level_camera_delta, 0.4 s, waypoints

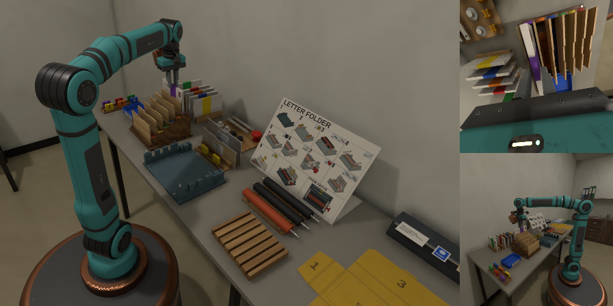R -214 573 1258, 0 100 0, -78 0 -63, 20. Camera 802, 4 59 80, 100 -6 0

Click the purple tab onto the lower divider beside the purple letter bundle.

R498492502500500500505
